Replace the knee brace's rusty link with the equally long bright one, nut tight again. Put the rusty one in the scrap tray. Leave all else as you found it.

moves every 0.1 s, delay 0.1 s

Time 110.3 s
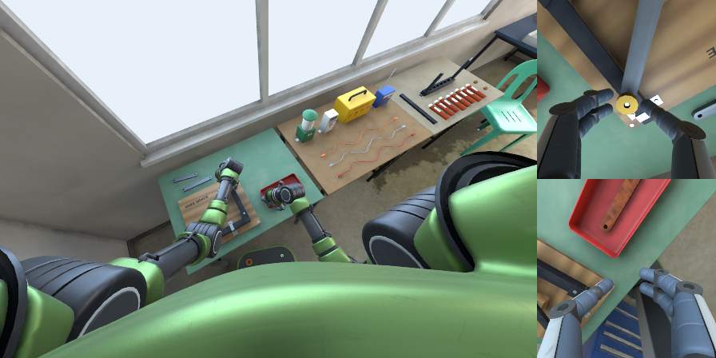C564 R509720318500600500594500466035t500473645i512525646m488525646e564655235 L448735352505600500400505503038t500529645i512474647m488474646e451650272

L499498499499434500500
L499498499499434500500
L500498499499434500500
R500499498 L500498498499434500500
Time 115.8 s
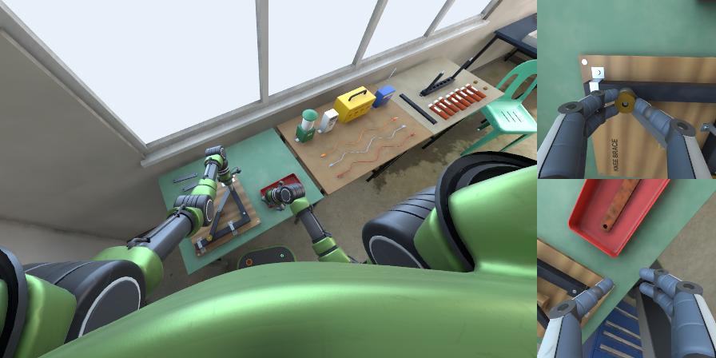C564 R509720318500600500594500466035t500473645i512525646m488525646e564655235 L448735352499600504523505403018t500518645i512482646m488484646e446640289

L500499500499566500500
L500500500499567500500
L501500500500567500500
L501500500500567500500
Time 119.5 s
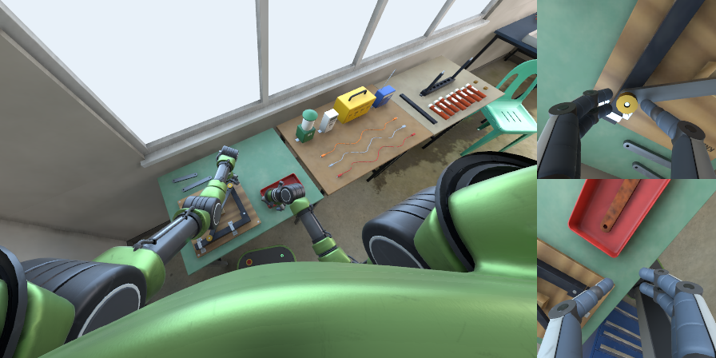C564 R509720318500600500594500466035t500473645i512525646m488525646e564655234 L448734352501600504460504408038t500528645i512473647m488473646e449640288

L499499498500434501500
L499499498500434500500
L499500498500434500500
L500500498500435500500
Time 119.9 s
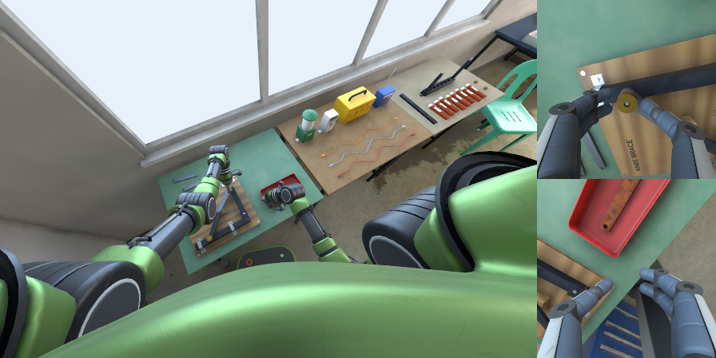C564 R509720317500600500594500466035t500473645i512525646m488525646e564655234 L448734352497600504538505408038t500528645i512473647m488473646e444642287

L500500499500435500500
L500499499500435500500
L500499499501434500500
L501500498501434500500
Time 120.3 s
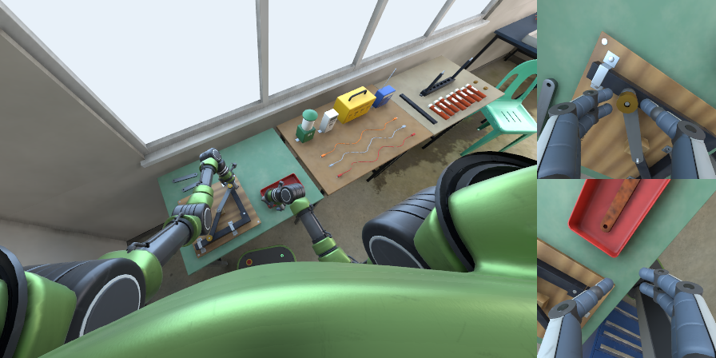C564 R509720318500600500594500466035t500473645i512525646m488525646e565655234 L448735352495600501592505462038t500528645i512473647m488473646e442648276

L501500498501434500500
L500500498501434500500
L500500498501434500500
L500500498501435500500
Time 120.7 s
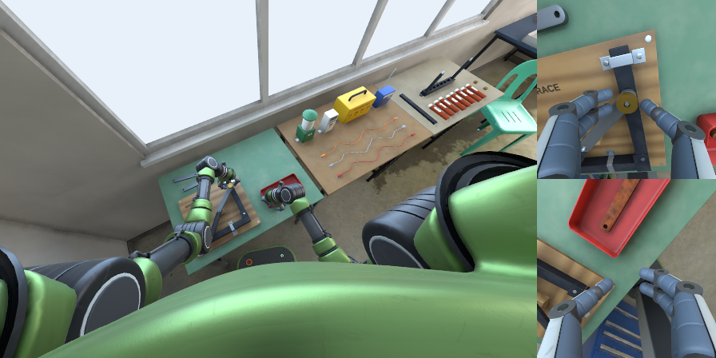C564 R509720318500600500594500466035t500473645i512525646m488525646e565655235 L448735352495600497592506540038t500528645i512473647m488473646e443653263

L501500499501438500500
L501500500501441500500
L501500500502456500500
L502499501502475500500
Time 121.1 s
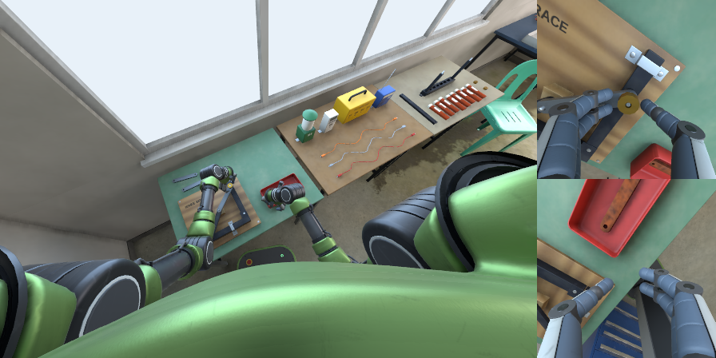C564 R509720318500600500594500466035t500473645i512525646m488525646e564655235 L448735352498600494541506591038t500528645i512473647m488473646e445655255

hold
hold
hold
Lt500499500i500502500m500501500
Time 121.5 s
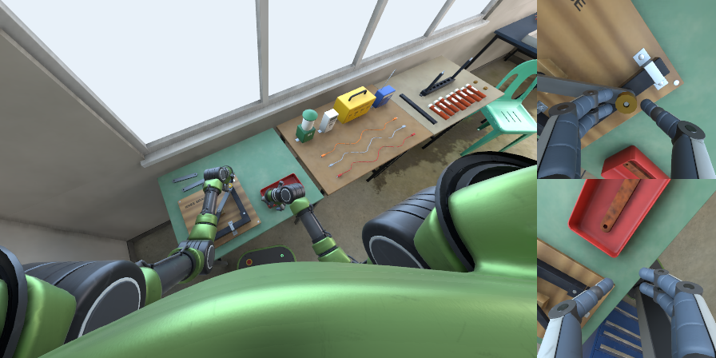C564 R509720318500600500594500466035t500473645i512525646m488525646e564655235 L448735352499600495528505596038t500528645i512473647m488473646e446655254

Lt500495500i500505500m500504500
hold
Lt500495500i500505500m500504500
Lt500495500i500505500m500504500
Lt500495500i500505500m500504500
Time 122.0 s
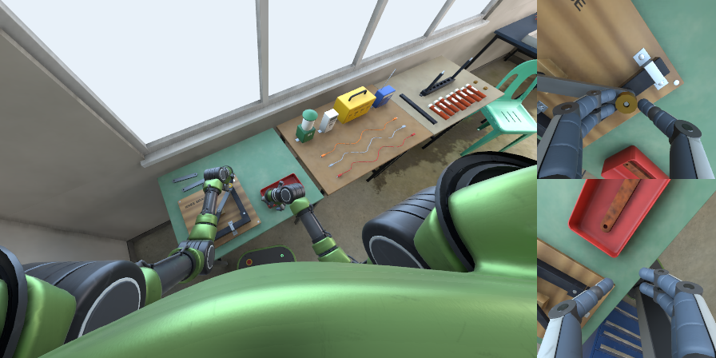C564 R509720318500600500594500466035t500473645i512525646m488525646e564655235 L448735352499600495528505596028t500523645i512478647m488477646e446656254

Lt500501500i500505500m500504500
Lt500501500i500505500m500504500
Li500500499m500504501
Li500499500m500504501
Lm500505500
Lt500498499i500501499m500502499
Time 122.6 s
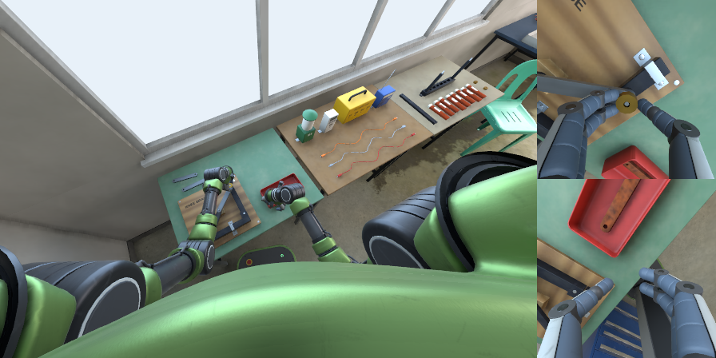C564 R509720318500600500594500466035t500473645i512525646m488525646e564655235 L448735352499600495528505596023t500523645i512481646m488484647e445656255

Lt500490497i500508498m500507497
Lt500487495i500510497m500510496
L500499499t500487496
L500499499500508500500t500486495i500511496m500512495
L500499498500519500500t500483493i500513495m500514494
L499499498500535500500i500514495
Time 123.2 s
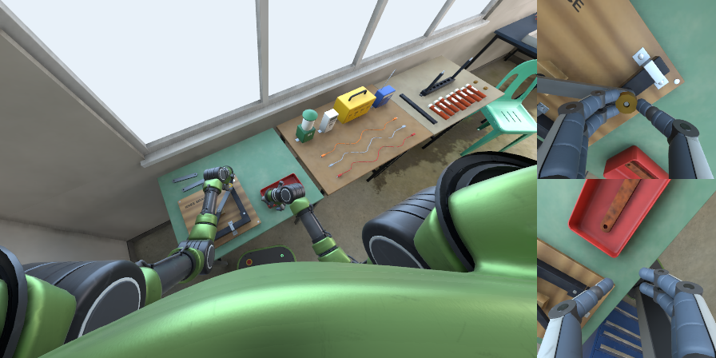C564 R509720318500600500594500466035t500473645i512525646m488525646e564655235 L448735352498600495536505593020t500521645i512483646m488485646e445655255

L499499498500550500500t500481492i500515494m500515494
L499498498500560499500t500478491i500517494m500517493
L500498499500565499500t500476489i500518493m500518492
L500498499500566498500
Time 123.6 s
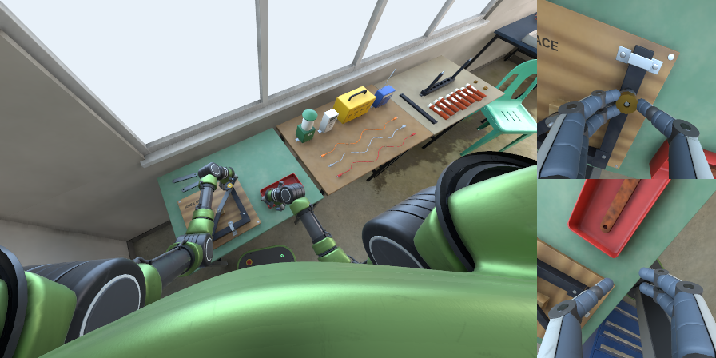C564 R509720318500600500594500466035t500473645i512525646m488525646e564655234 L448735352495600497585506553019t500520645i512483646m488486646e443654261

L500498499500567499500i500518492
L500498499500567499500m500518492
L500498499499567499500
L500498499499566499500
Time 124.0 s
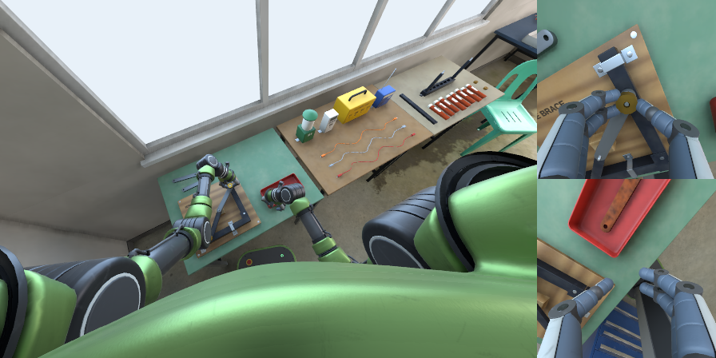C564 R509720318500600500594500466035t500473645i512525646m488525646e565655235 L448735352495600502597505476018t500520644i512483646m488486646e442649275

L500498499499566499500
L500498499499566500500
L500498498499566500500
L500498498499566500500
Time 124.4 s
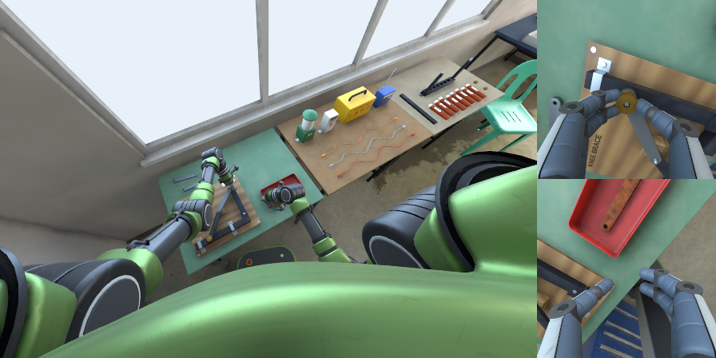C564 R509720318500600500594500466035t500473645i512525646m488525646e565655234 L448735352498600505551505414018t500520644i512483646m488486646e444642286

L500498498499567500500
L500498498499567501500
L500498498499566501500
L500498498499566501500
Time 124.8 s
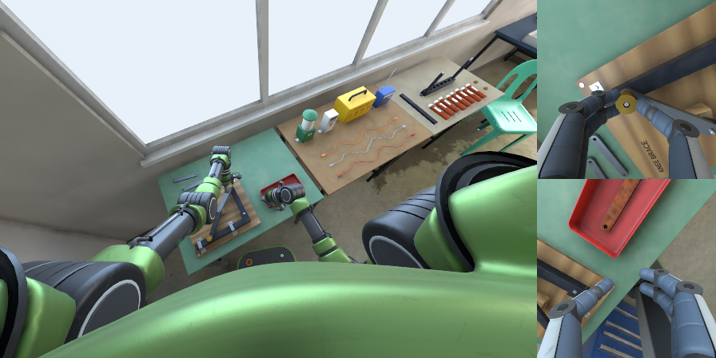C564 R509720317500600500594500466035t500473645i512525646m488525646e565655234 L448735352502600505474505404018t500520644i512483646m488486646e448640288

L500498498500566501500
L500498498500567501500
L500498498500567501500
L500498498500567501500
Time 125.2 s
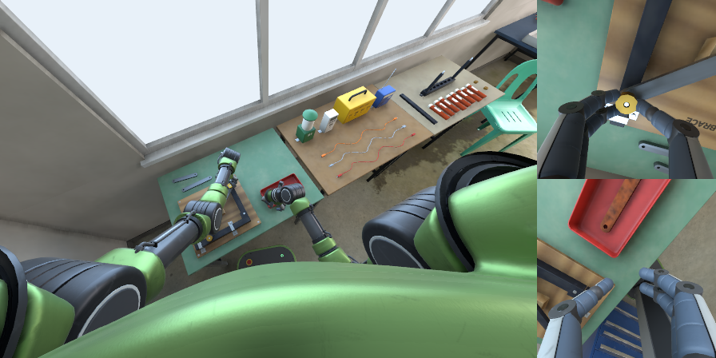C564 R509720317500600500594500466035t500473645i512525646m488525646e565655234 L448735352505600502413505451018t500520644i512483646m488486646e451646280

L500498498500566501500
L500498498500566501500
L500498498501566500500
L500498498501566500500
